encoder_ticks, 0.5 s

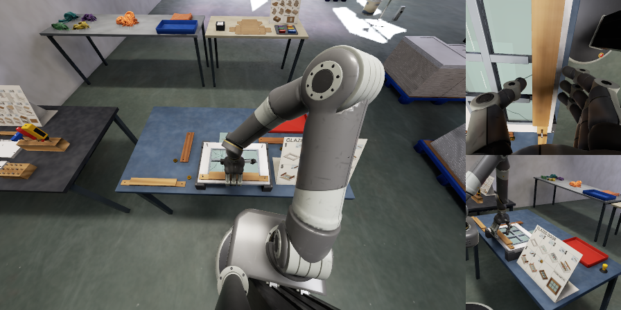R joints -3 33 38 131 -52 34 -123, 375 236 910, -1 0 -100, -99 -17 1, 66, tips 0 -46 176, 30 43 178, 0 43 178, -30 43 178. Torso joints 825. Base. Head 11 57. Camera 9 170 1681, 53 11 -84, 19 -98 0
2019,2428,2478,3539,1452,2429,653,66,0,-46,176,30,43,178,0,43,178,-30,43,178,825,0,0,2048,2175,2697

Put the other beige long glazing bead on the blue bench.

2006,2431,2464,3541,1442,2416,675,57,0,-41,176,30,38,178,0,38,178,-30,38,178,825,0,0,2048,2174,2697
